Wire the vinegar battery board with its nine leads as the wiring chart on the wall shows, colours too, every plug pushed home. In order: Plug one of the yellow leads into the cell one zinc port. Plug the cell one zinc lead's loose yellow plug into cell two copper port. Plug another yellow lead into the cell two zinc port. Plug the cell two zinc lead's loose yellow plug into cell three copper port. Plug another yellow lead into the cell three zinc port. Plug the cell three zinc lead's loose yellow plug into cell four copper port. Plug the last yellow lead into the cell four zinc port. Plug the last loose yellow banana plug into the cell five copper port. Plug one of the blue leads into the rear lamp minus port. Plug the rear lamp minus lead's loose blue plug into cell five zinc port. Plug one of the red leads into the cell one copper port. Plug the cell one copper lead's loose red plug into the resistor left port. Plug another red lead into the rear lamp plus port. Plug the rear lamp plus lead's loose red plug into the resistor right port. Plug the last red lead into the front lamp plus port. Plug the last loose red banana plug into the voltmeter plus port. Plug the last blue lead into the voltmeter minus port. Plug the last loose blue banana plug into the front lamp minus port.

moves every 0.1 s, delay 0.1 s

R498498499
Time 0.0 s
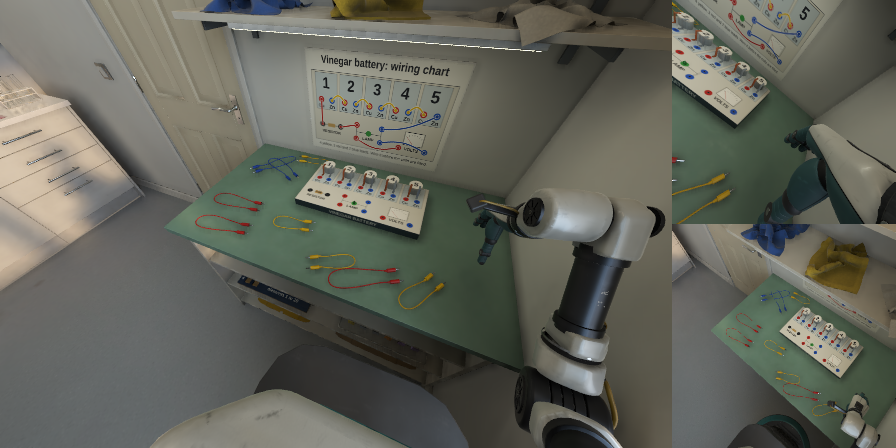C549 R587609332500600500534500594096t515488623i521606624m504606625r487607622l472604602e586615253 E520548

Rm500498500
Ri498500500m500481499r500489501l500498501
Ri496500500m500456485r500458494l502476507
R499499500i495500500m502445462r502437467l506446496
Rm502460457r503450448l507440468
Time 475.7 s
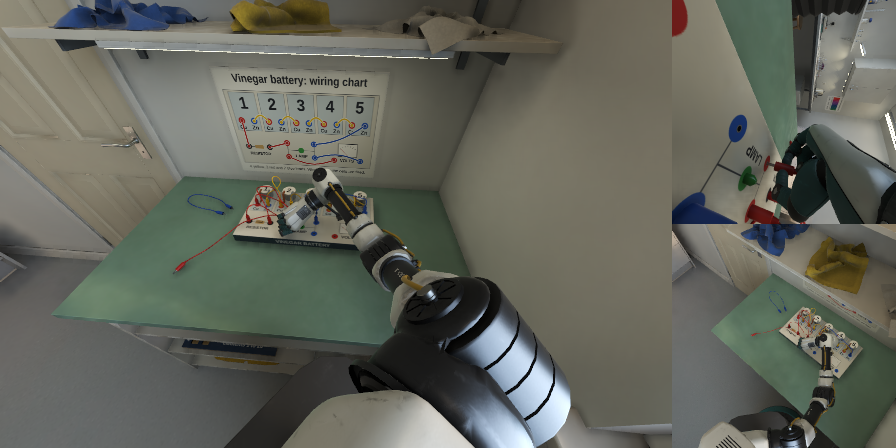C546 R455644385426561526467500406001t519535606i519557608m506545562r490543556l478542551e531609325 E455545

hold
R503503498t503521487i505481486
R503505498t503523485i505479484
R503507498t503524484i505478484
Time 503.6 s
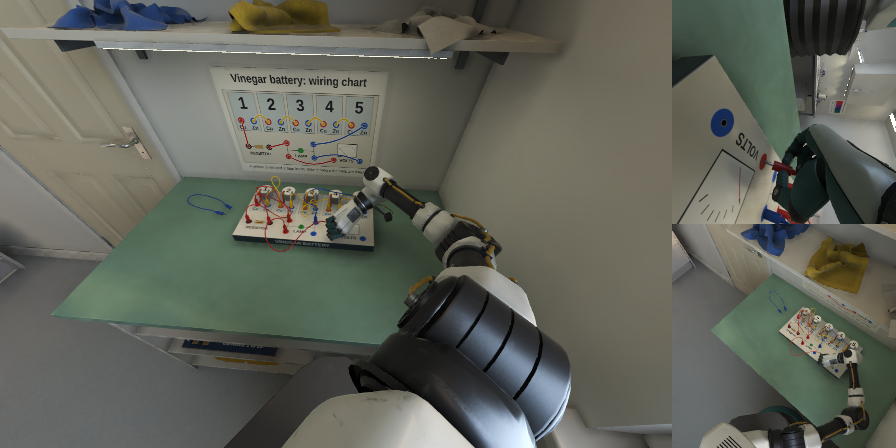C546 R495644380430567525466500406001t518534606i519556608m506545563r490543555l478542550e570595322 E455545

R497501498
R500502499t502508496i502492495
R503501499t502510495i502491494
R504499499t503511495i502489494
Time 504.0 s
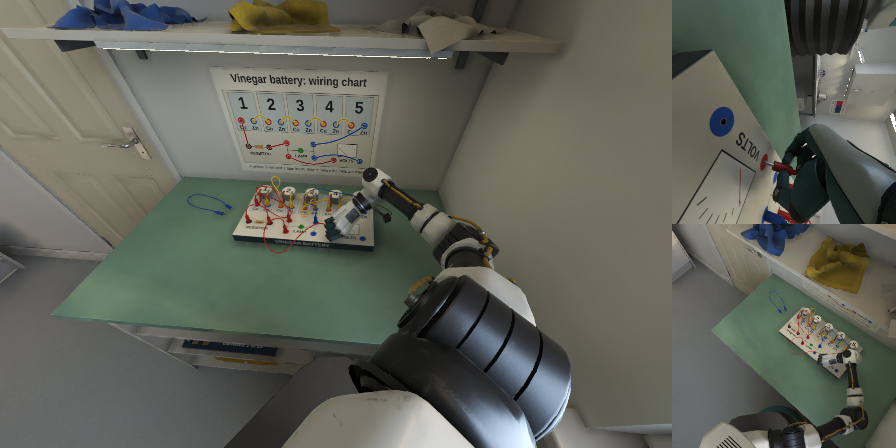C546 R495645380430567525466500406001t517534606i519556607m506545563r490543555l478542550e569596322 E455545

R506498498t502510495i501491495
R507499498t503511494i502490494
R507500499t503513493i502488493
R507500499t504514492i503487492
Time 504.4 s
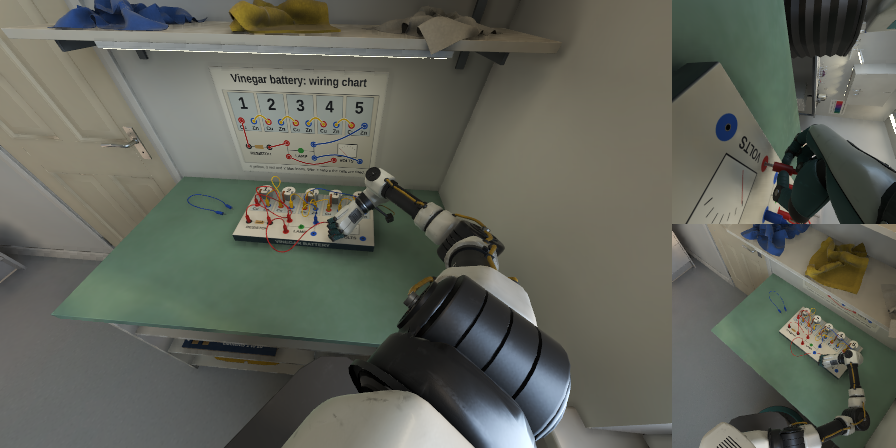C546 R497644379430567525466500406001t517534606i520556608m506545563r490543555l478542550e571594322 E455545

Rt503515492i501485490
hold
hold
hold
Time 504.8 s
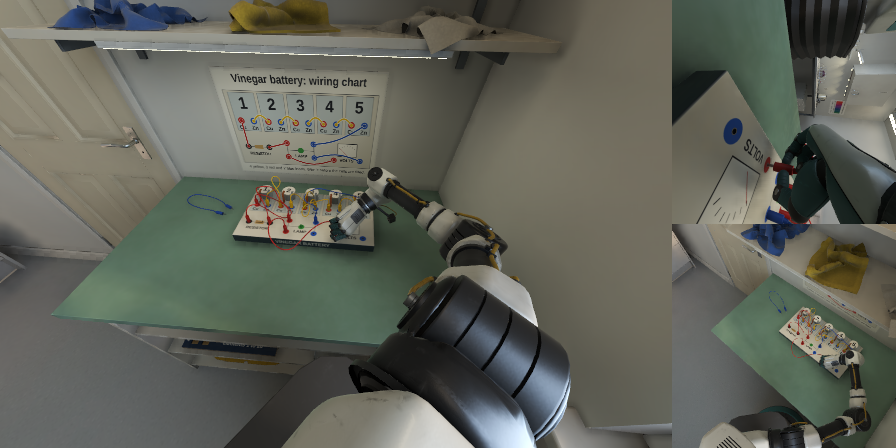C546 R498644379430567525466500406001t517535606i518557608m506545563r490543555l478542550e572593322 E455545

hold
hold
R500499499
hold
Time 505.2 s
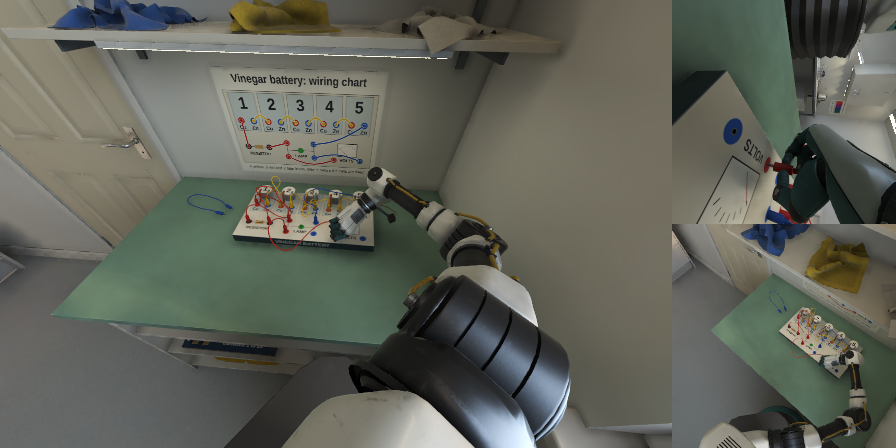C546 R498644379430567525466500406001t517535606i518557608m506545563r490543555l478542550e572593322 E455545

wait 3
R500501499t504517491i504483488r500500501
R500504499t504522487i505479484
R500506499i505478483
R500507499t505523486i506477483
